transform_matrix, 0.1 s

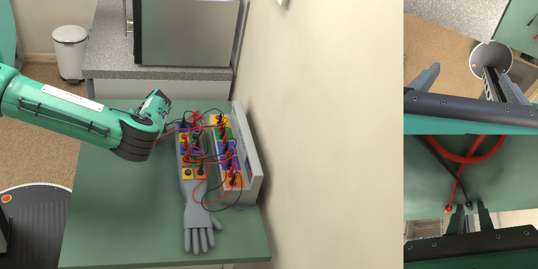R 409 -85 16, -71 -4 -70, 7 -100 -1, 25. L 320 328 411, 0 0 -100, 0 -100 0, 110. Camera 332 -1048 931, 28 69 -67, 95 -29 10
right matrix: 0.698 0.069 -0.713 0.409 0.054 -0.998 -0.044 -0.085 -0.714 -0.008 -0.700 0.016; gripper: 0.025
left matrix: 1.000 0.000 -0.002 0.320 0.000 -1.000 -0.002 0.328 -0.002 0.002 -1.000 0.411; gripper: 0.110

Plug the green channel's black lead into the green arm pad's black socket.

right matrix: 0.696 0.075 -0.714 0.409 0.061 -0.997 -0.045 -0.085 -0.715 -0.012 -0.699 0.015; gripper: 0.004
left matrix: 1.000 0.001 -0.002 0.321 0.001 -1.000 -0.002 0.329 -0.002 0.002 -1.000 0.411
